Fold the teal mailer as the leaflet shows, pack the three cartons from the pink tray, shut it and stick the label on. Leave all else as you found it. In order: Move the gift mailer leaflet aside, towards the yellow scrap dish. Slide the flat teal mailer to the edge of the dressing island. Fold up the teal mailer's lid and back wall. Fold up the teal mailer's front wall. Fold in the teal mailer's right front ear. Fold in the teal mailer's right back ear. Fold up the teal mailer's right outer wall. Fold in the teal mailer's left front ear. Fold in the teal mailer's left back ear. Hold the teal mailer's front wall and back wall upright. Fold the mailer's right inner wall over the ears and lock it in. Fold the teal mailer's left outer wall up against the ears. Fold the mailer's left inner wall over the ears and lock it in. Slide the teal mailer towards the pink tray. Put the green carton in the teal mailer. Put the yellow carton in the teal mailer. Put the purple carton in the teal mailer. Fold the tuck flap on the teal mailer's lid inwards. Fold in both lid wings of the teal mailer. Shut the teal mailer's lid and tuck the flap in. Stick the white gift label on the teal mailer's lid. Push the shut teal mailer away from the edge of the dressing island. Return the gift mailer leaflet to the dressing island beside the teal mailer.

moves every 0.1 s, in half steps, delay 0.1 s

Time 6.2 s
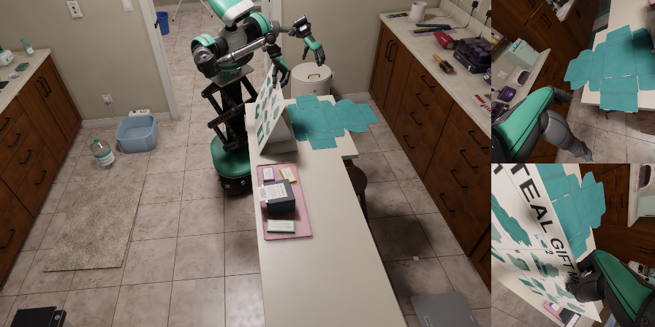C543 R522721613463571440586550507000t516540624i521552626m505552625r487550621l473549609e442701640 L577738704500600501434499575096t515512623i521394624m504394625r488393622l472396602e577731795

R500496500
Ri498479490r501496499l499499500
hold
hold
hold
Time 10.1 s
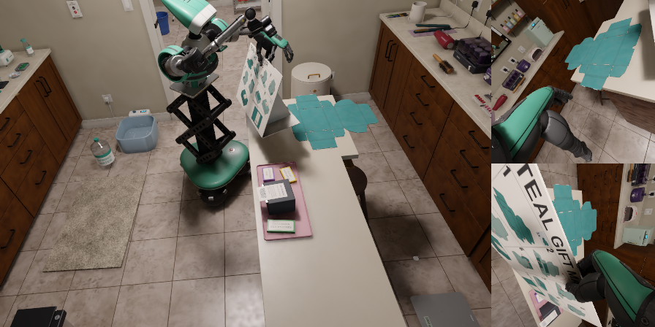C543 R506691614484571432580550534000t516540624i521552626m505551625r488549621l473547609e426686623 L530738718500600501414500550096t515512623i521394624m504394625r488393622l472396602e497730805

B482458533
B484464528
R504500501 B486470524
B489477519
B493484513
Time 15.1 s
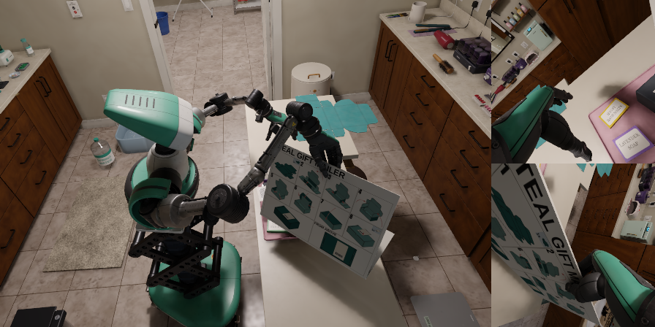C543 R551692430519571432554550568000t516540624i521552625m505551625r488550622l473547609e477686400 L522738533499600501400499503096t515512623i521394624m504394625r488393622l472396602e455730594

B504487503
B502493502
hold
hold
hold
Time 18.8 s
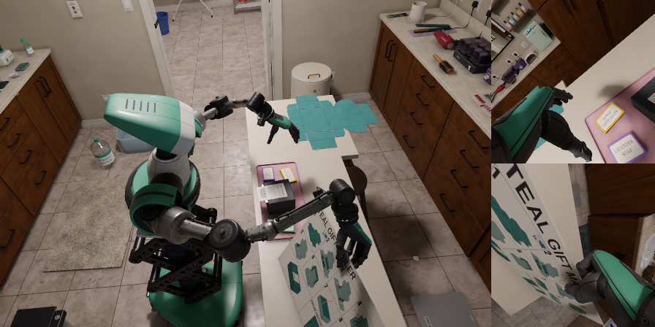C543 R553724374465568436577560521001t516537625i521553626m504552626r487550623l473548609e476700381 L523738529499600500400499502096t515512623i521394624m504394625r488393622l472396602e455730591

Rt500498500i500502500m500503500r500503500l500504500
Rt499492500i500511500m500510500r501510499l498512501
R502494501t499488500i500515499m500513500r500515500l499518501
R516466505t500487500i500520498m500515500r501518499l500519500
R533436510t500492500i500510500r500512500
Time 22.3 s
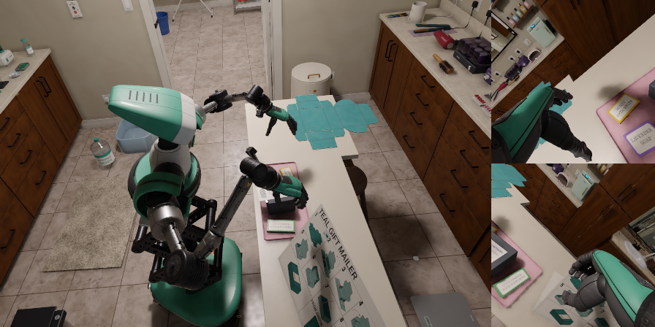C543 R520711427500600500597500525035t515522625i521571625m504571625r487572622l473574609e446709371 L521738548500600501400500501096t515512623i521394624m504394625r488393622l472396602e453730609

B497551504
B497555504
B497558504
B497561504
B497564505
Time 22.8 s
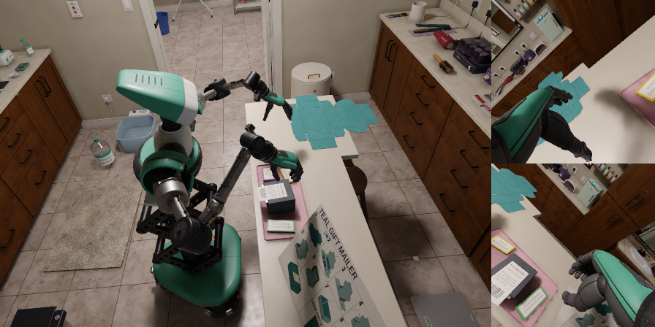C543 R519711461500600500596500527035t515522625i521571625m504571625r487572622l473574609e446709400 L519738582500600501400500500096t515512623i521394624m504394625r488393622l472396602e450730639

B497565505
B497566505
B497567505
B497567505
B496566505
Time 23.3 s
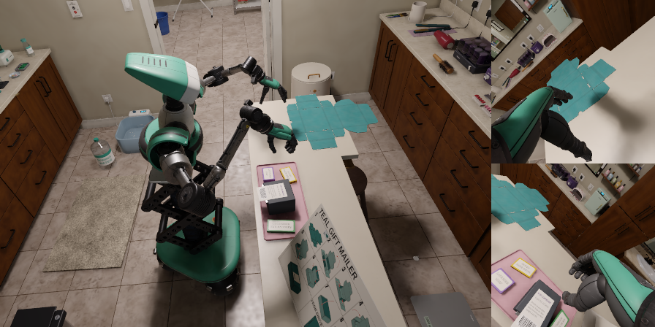C543 R518711494500600500596500528035t515522625i521571625m504571625r487572622l473574609e446709435 L516738615499600500400499498096t515512623i521394624m504394625r488393622l472396602e446730674

B496564505
B497562505
B497559504
B497556504
B497552504
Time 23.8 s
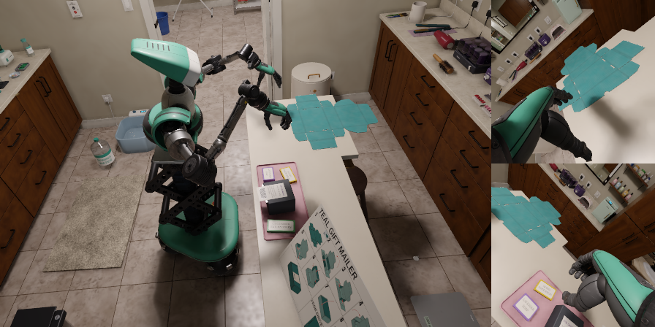C543 R516711528500600500595500530035t515522625i521571625m504571625r487572622l473574609e445709467 L512738648499600500400499496096t515512623i521394624m504394625r488393622l472396602e441730706

B498548504
B498543503
B499538503
B499532502
B499526502
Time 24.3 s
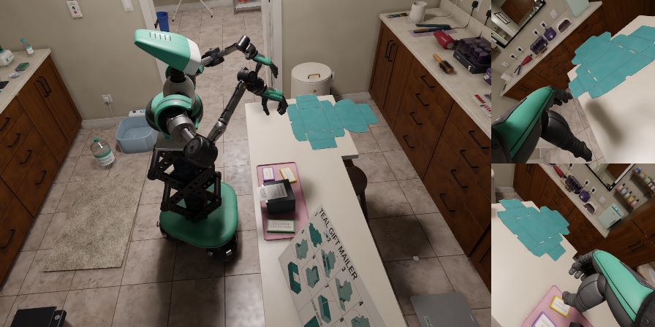C543 R515711550500600499595500531035t515522625i521571625m504571625r487572622l473574609e445709489 L510738671500600500400500495096t515512623i521394624m504394625r488393622l472396602e438730728

B499519502
B499513501
B499506500
hold
hold
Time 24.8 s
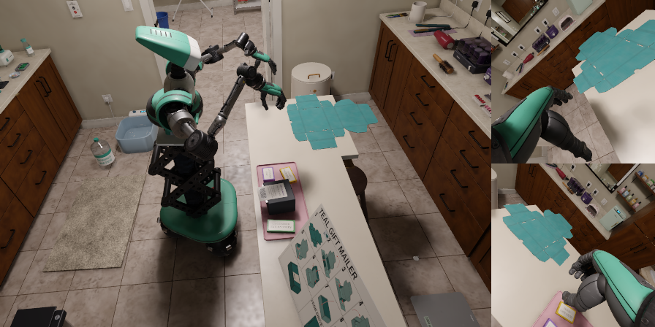C543 R514711556500600500595500531035t515522625i521571625m504571625r487572622l473574609e444709495 L509738677500600500400500495096t515512623i521394624m504394625r488393622l472396602e436730733

hold
hold
hold
hold
hold
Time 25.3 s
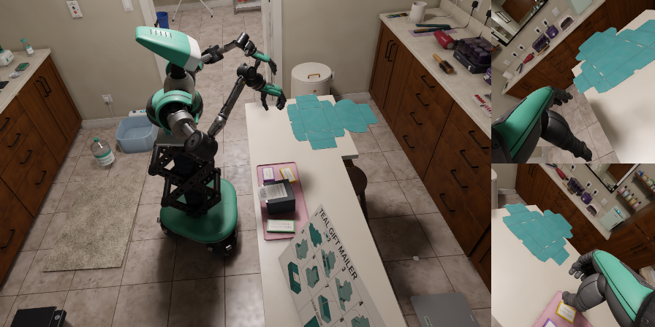C543 R514711556500600500595500531035t515522625i521571625m504571625r487572622l473574609e444709495 L509738677499600500400499495096t515512623i521394624m504394625r488393622l472396602e436730733

hold
R497490500e509508505 L498490499e504504495
R497476500e520514513 L497476500e507504485
R497466500e528512519 L499466502e506500479
R500468500e527510524 L500470500e506498479
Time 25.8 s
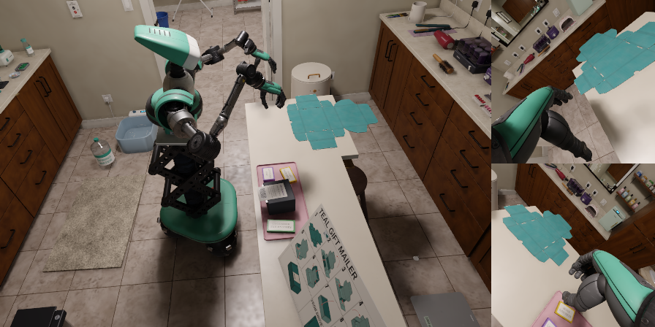C543 R514707556500600500595500531035t515522625i521571625m504571625r487572622l473574609e448711498 L509734677500600500400500495096t515512623i521394624m504394625r488393622l472396602e438730731

Re527522524 L500486500e508510481
R503498500 Le508516486
hold
hold
hold
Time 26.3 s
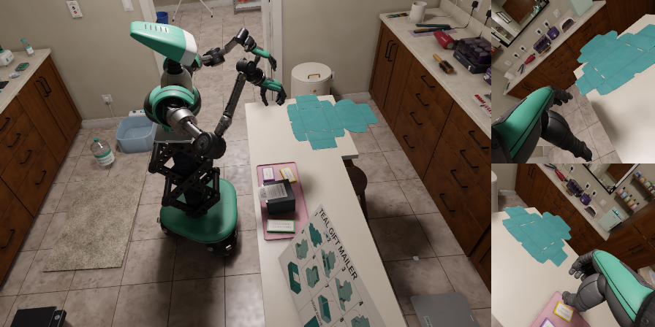C543 R515705556500600500595500531035t515522625i521571625m504571625r487572622l473574609e451714501 L509732677500600500400500495096t515512623i521394624m504394625r488393622l472396602e439732728

hold
L498500499t507496501i500497499m500499500
R500500500 Lt537473501i501491496m500491499r500496499
Lt558443487i503475486m500478495r498487495l497496497
Lt551418467i505470479m500461483r496472485l494491493
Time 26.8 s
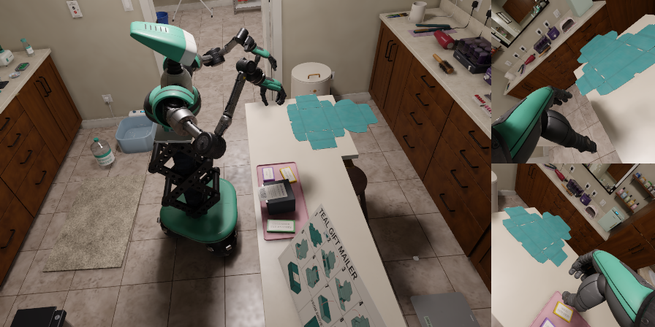C543 R515705556500600500595500531035t515522625i521571625m504571625r487572622l473574609e451713501 L509732677500600500400500495082t564476619i523379617m504378623r487384619l471395602e439732728

Lt511412453i505470475m500464479r496469480l490484486
Lt486438464i503484485l491484485
Li501492491m500491491r498489489l493487487
Lt487489495l497495494
Lt492495498i500498497l498497496
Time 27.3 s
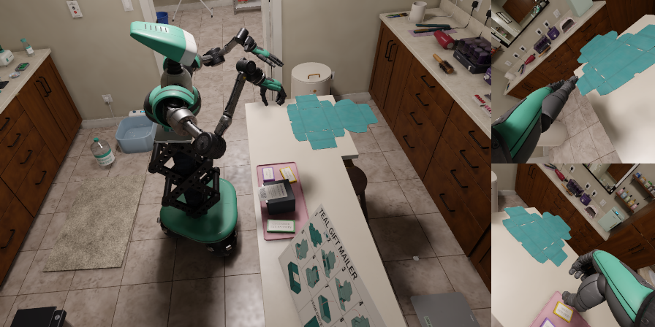C543 R514705556500600500595500531035t515522625i521571625m504571625r487572622l473574609e451713501 L509732677500600500400500495031t561399576i526359601m504347603r482356599l461378586e439732728

Rt506503500i500506500m500501500 Lr500499499
Rt530516497i502526499m500512503r500506501l499501500 Lt497498499
Rt548537484i503548490m500545500r499521502l497510499
Rt546555468i505556479m500565489r497549493l493524495
Rt519562456i504542478m500564475r496561479l490537486
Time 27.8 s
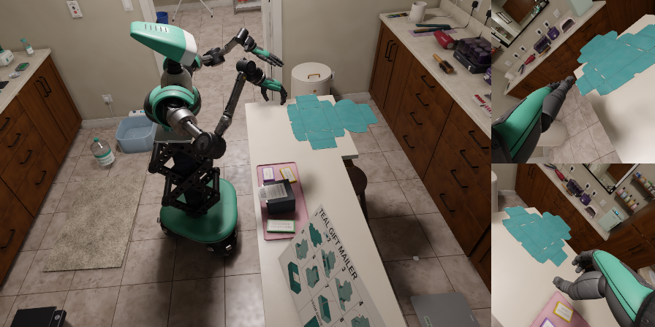C543 R514705556500600500595500531046t570565604i525626612m504626623r485608621l468591607e451713501 L509732677500600500400500495028t556396575i526360601m504347602r482355597l460377585e439732728

Rt489551462i503525481r496548475l492534481
Rt485527480m501516486l496520486 Lt501500500
Rt489510494i500505494m501506494l498509491
Rt496502499i500502497r500503497l498506493
R511522509500502500500r500502498 L518520494500500503500
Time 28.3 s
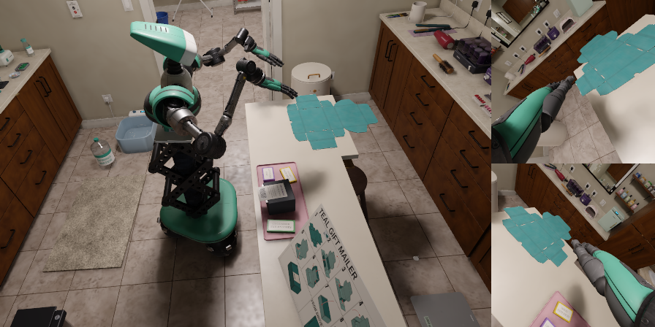C543 R515705556500600500595500531030t556603575i527643597m505654602r482644598l460621587e451713501 L509732677500600500400500495028t557397575i526360601m504347602r482355597l460377585e439732728

R527556521500506503500l499503497 L545554482499502504500t498499500
R541582529499508504500t500501499 L566580473499502504500
R545590533499508504500 L573588471501502506500
R545590533500508503500 L573588471501502506500t501500500
R541588532500508503500 L572586472499502504500
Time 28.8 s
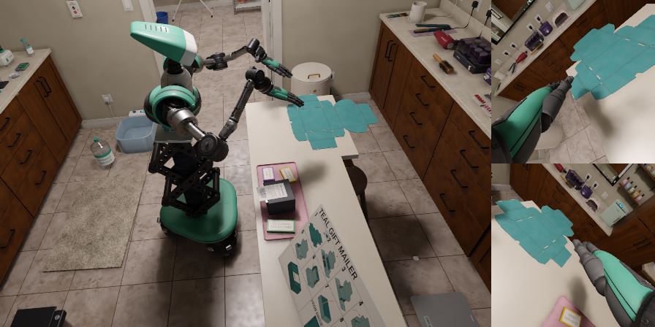C543 R525727564496600499597504525029t555604574i527643597m505654602r482645597l460623585e454720503 L526753670493600500400493497028t556396575i526360601m504347602r482355597l460377585e445739720

R539588531499508502500t501499500 L575582475499502504500
R541588532499508502500 L580578479t499500500
R544588532500508503500t500499500 L588572485500498500500t498499500
R544588532500508503500t500501500 L596564491500496500500
R544588532499508502500 L601556497500494500500t500499500
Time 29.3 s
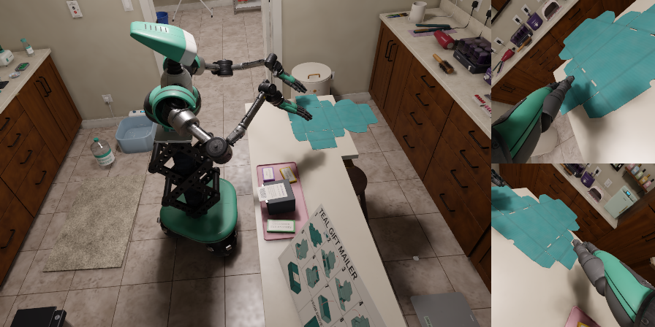C543 R534747571493600499598507518030t556603574i527643597m505654602r482645597l460623585e459729510 L545770666490599500401490496028t556396575i526360601m504347602r482355597l460377585e455742707

R547586531499508502500 L603550501500494497500t500500499
R553582529500508503500 L577536502501494496500t501500500
R563576526500508503500 L539516502t499500500
R571566522500508500500
R579556519500508497500
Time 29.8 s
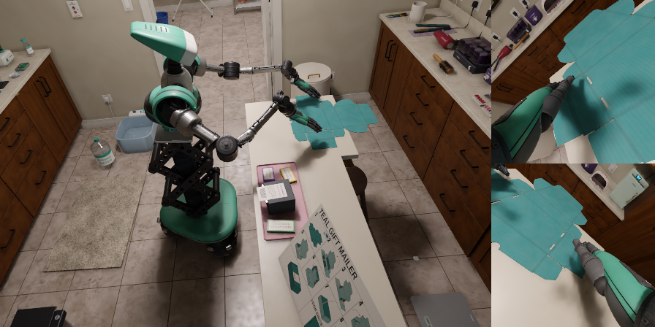C543 R551769578490600499599510511029t556604574i527643597m505654602r482645597l460623585e466736523 L561778666491600500401491493028t557397574i526360601m504347602r482355597l460377585e463740696

R587548515500506497500 Lt498499500
R593544511500506497500 L500500500t498499500
R571530507 Lt499500500
R535512504 Lt501500500
R508498499 Lt501500500
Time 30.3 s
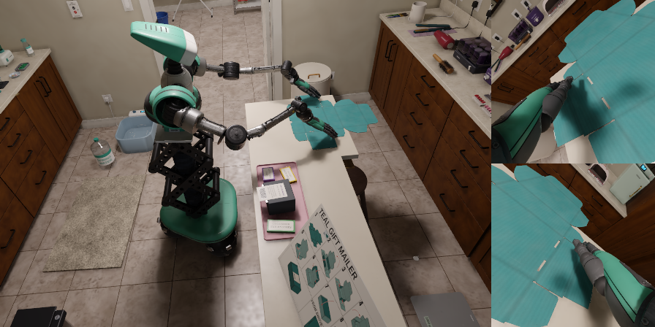C543 R567778581490600499599510508029t556604574i527643597m505654602r482645597l460623585e473735538 L561778666491600500401491493028t555396574i526359601m504347602r482355597l460377585e462740696

hold
R500498497
Lt501501500
hold
Re498508509 Lt499500500
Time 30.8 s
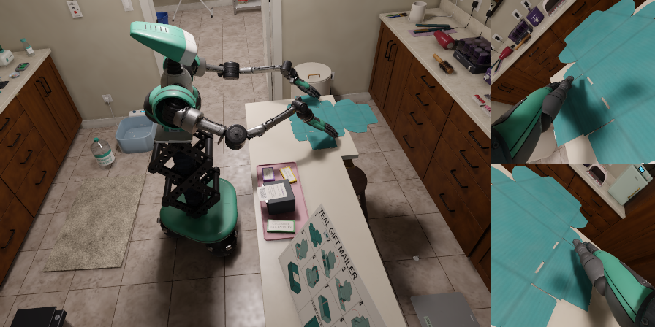C543 R567777580492600499599509508029t556604574i527643597m505654602r482645597l460623585e473735538 L561778666491600500401491493028t556397574i526359601m504347602r482355597l460377585e462740696

Re495522519 Lt499500500
Re493530525
Re494532528
Re495530529
Re495524526
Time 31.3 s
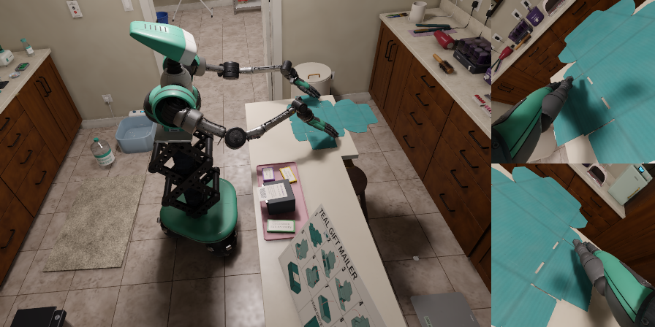C543 R567777581491600500599509508029t556604574i527643597m505654602r482645597l460623585e471742544 L561778666491600500401491493028t555396574i526359601m504347602r482355597l460377585e462739696

hold
hold
hold
hold
R500514500 L501514498
R499526502 L501526498
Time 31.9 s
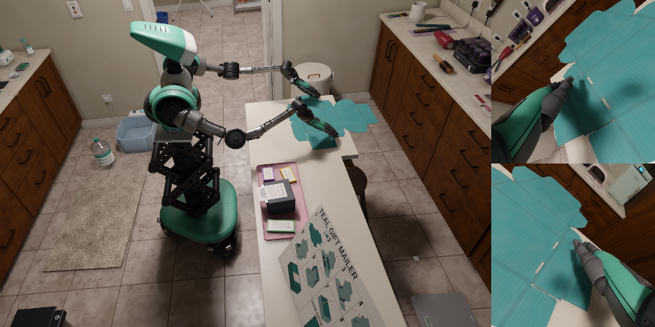C543 R567777581492600499599508508029t556604574i527643597m505654602r482645597l460623585e471743546 L561778666491600500401491493028t555396574i526359601m504347602r482355597l460377585e462740695

R499528502 L501528498
R502516501500502500500 L500518500
R500510500 L500510500
R500506500500500500500 L499506502
hold
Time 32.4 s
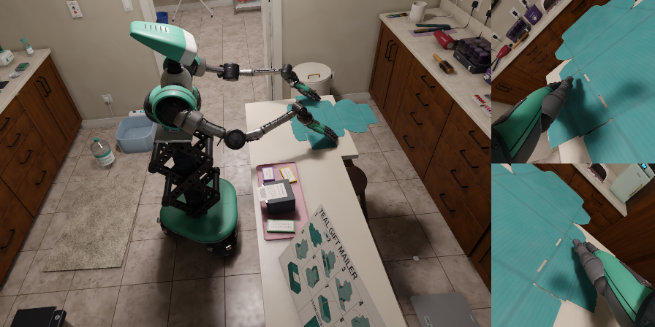C543 R567783581491600499599509507029t556604574i527643597m505654602r482645597l460623585e470745546 L561783666491600500401491493028t555396574i526359600m504347602r482355597l460377585e462741695

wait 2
R499500502 L498500499
L498502499
R498502499
R498504499 L500504500
R500504500 L500504500i501497496m501500500
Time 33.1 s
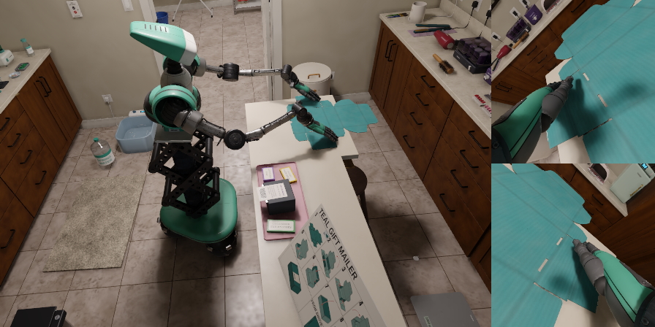C543 R567784581491600499599509507029t556604574i527643597m505654602r482645597l460623585e470745546 L561784666492600500401492493029t555396574i526359600m504346602r482355597l460377585e462742695

R500504500
Li501497496
R500502500 Li501497495
Rm500501499 Li501497495
Li501497495
Rm499501499 Li501498495m500501501
R490500500 L490500500i500498494
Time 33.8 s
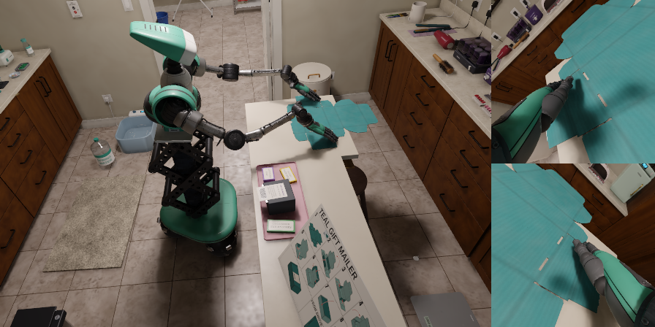C543 R567784581491600499599509507030t556604574i527643597m505655600r482645597l460623585e470745546 L561784666492600500401492493030t555396574i527356597m504346601r482355597l460377585e461742695

R473498502500500503500m500500499 L476498499499502504500i500499497
R454498500 L458498498498502506500i499500501m501502502
R442498500499500504500m500498502 L444498497i500499501
R432500500499502504500m500498502 L433498498499500504500i500502503m501503504
R425498502499502507500m501500500 L426498498499500507500i500501502
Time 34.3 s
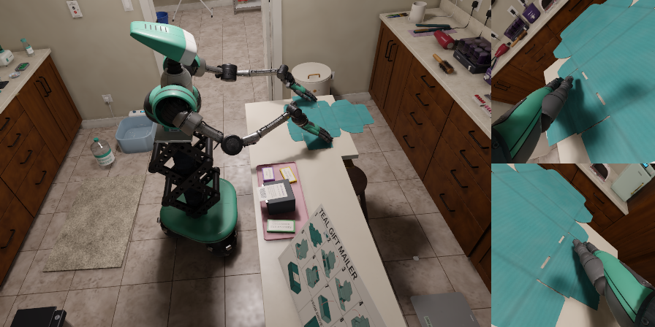C543 R558784581490600499599510507029t556604574i527643597m504653602r482645597l460623585e464752540 L552784665490599499401490494031t555396574i527355595m505346600r482355597l460377585e455746702

R419498500501500508500 L422496495498500509500m500503504
R417498499500500510500 L421496494498502509500
R414498499m500500498 L420496496499502507500
R414496499498500509500m500499499 L417496496501500508500i500500499m499503503
R414496499500500510500m500500498 L415496495500500510500
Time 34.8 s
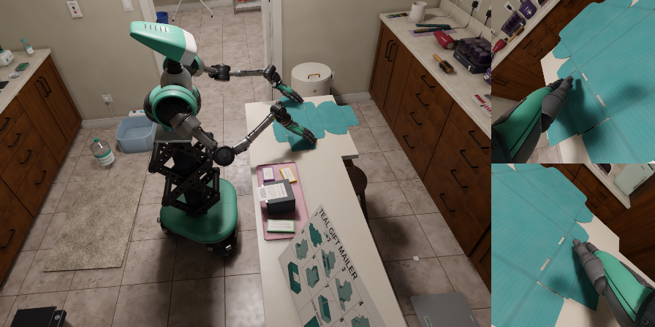C543 R534782581486599499599514506029t556604574i527643597m504653603r482645597l460623585e453759531 L529782664485599499401485494030t555396574i527357597m505346601r482355597l460377585e444750712

R417496496500500510500m500500497 L417496496i500500499m500503503
R418496495500500510500m500502496 L420494496498502509500
R420496496m500502495 L422494495498502509500
R427494496499500507500m500501498 L430494496m500503503
R432496496499500507500m500499502 L434494497499500507500
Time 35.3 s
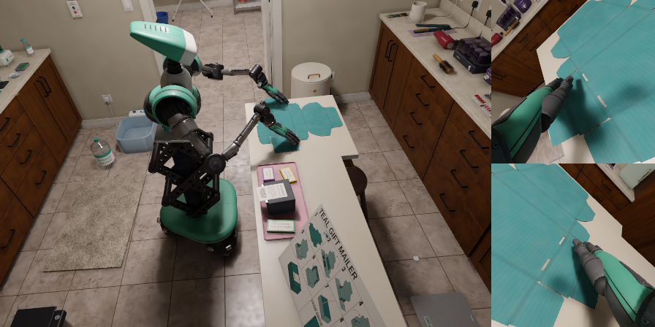C543 R514781580481598499598519506030t556604574i527643597m504656598r482645597l460623585e444762523 L509781663481598498402481495029t555396574i527357596m504347602r482355597l460377585e434751720

R441498497499500507500m500499503 L441494497499500507500
R448500498m500499502 L450496496499500507500m500502503
R463500499499500504500m500499502 L466498499
R481500498m500497504 L483500499m500501501
Lm500501501
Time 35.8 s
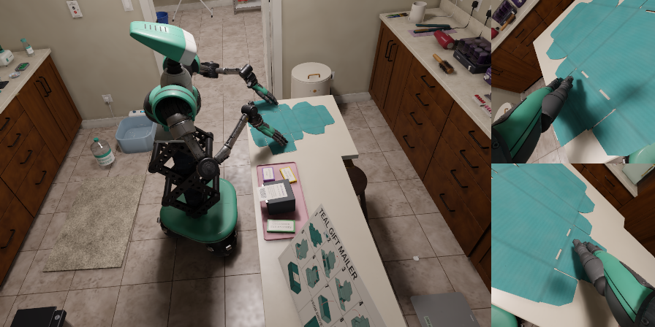C543 R502781580479598499598521505031t556604574i527643597m504657598r482645597l460623585e438763520 L498780663478597498403478495029t555396574i527357596m504348603r482355597l460377585e429750723

Rm500495506
Rm500495506
R500502500m500495506 Lm500500501 B496501500
Rm500494507 B485504499
Lm500501500 B473507499
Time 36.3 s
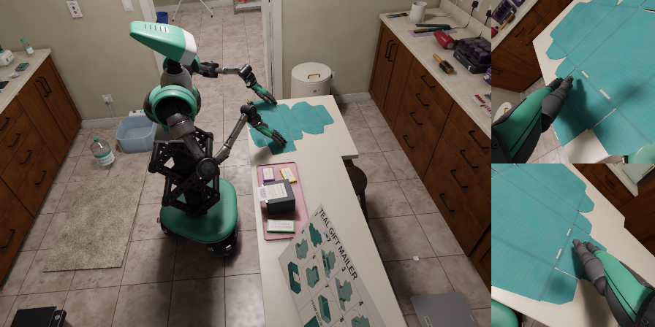C543 R502781580479598499598521505031t556604574i527643597m504656598r482645597l460623585e436763520 L497780663477597498403477495030t555396574i527357596m504346602r482355597l460377585e427750724

Lm500501501 B469508499
Rm500492509 Lm500501501 B476507499
Rm501493507 Lm500501501
Lm500501501
Rm501497503
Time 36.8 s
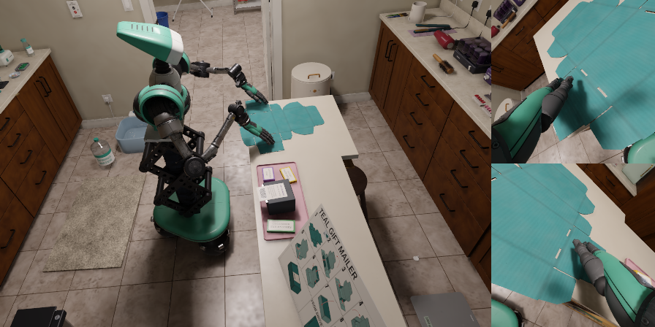C543 R490780582479598499598521505028t556604574i527643597m504650605r482645597l460623585e426763522 L485779665478597498403478495030t555396574i527357596m504346602r482355597l460377585e418750726

hold
Rm500498503
Rm499497503
Rm499497503
Lm500502503
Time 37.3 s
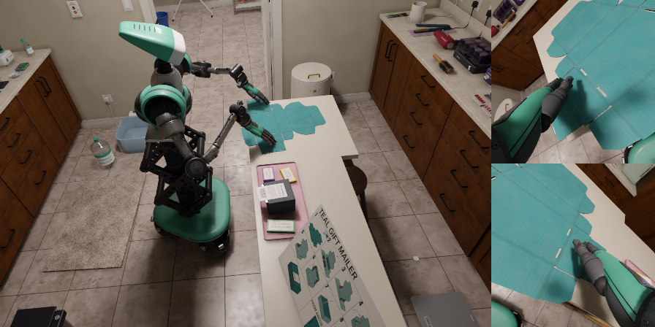C543 R490780582480598499598521505029t556604574i527643597m505653602r482645597l460623585e426763522 L486780665478597498403478495030t555396574i527357596m504345600r482355597l460377585e418750726

hold
Rm499497504
R500500500500500500500 L500500500500500500500m500503503
R482500496m499497504 L491500498m500504504
R461502492 L481500495m501503503
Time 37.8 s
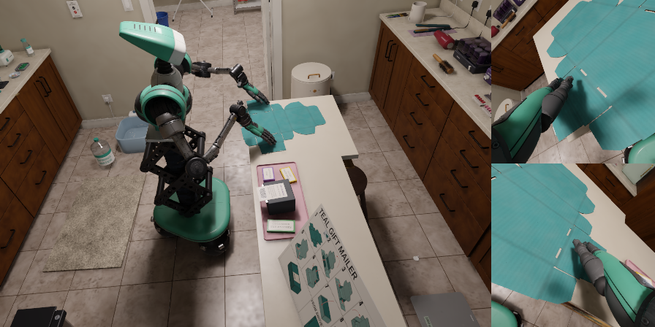C543 R490780582481598499598519505029t556604574i527643597m504652604r482645597l460623585e425763521 L486779665478598498403478495030t555396574i527357596m504346602r482355597l460377585e417750726

R442502490 L471500492m500502501
R437502489m500498502 L468502493
R439502491 L469502494
R442502490 L472500494
R461502492m499498502 L481500495m500500501
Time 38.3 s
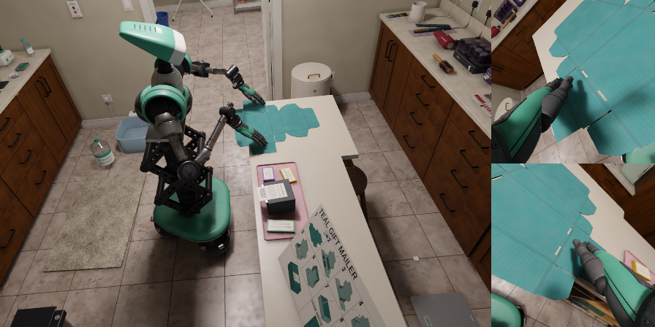C543 R476780580481598499598519505029t556604574i527643597m505653602r482645597l460623585e414762515 L479780663478598498403478495029t555396574i527357596m505347601r482355597l460377585e414750728

hold
Lm500501502
Lm499502503
R500500500 L502498501
R521476499499492504500 L516472512500506503500m499502502
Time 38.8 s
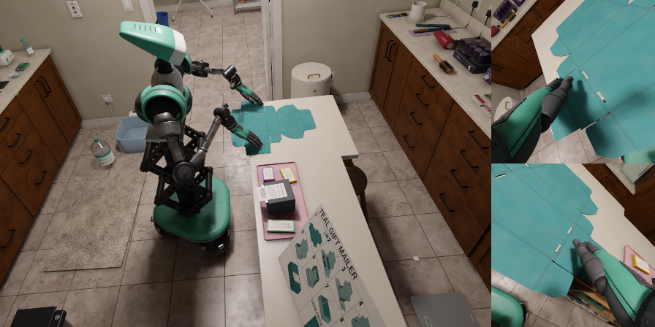C543 R473780579480598499598520505029t556604574i527643597m505653602r482645597l460623585e413762514 L477779663478598498403478495030t555396574i527357596m505347602r482355597l460377585e413750728

R550446498498482509500e570482514 L538440527501514506500m499501501
R553442501498472506500m499500500e573464501 L553442536497522500500
R530462503497466500500m500502498e544466489 L555472537495530494500m500499498
R505486504497464498500e514480485 L546500536493534489500
R491494505498462496500e498488486 L541508532491534485500i500500501m500499499
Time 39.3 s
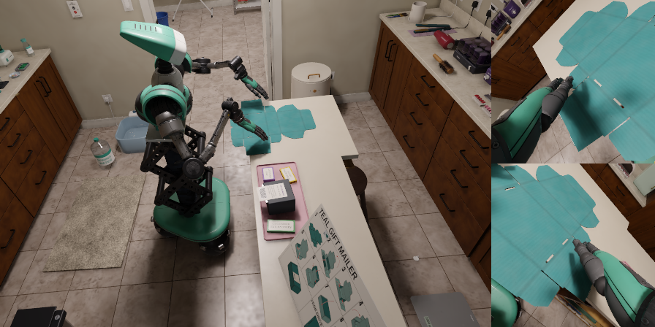C543 R481771579478597491593523528029t556604574i527643597m504653603r482645597l460623585e425756514 L489771671480598500403480517029t555396574i527357596m504348603r482355597l460377585e416745730

R488500506498462496500m501500499 L542514530489534484500
R488502506496462495500 L544516532492534484500
R488504506496464495500 L544518532492534484500
R488502506496464495500 L544516532491534485500
R488502506496464495500 L543518533491534485500
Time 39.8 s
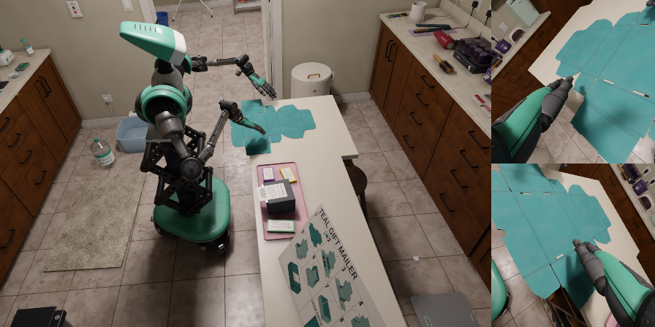C543 R478771580486598483581521554029t556604574i527643597m505653602r482645597l460623585e423753510 L499774678491600497410493544030t555396574i527356597m504347602r482355597l460377585e412744733

R485502506498462496500 L543518533491532485500
R486504505497462498500 L541518532491532485500
R486504505497462498500 L542516530491534485500
R488502506496464495500 L544516532491534485500
R486502505496464495500 L544518532491534485500
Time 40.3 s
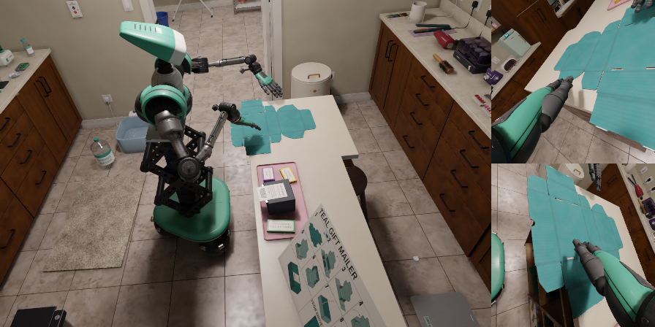C543 R475772581497597477559521578029t556604574i527643597m505653602r482645597l460623585e421751507 L511779686502599490428508569030t555396574i527357597m504347602r482355597l460377585e416747729

R486502505496464495500 L544518532492534484500
R486504505498462496500 L544518532492534484500
R486504505498462496500 L543522526489534484500
R486502505497462498500 L545528517487532485500
R486502505495464496500 L546536503483528486500
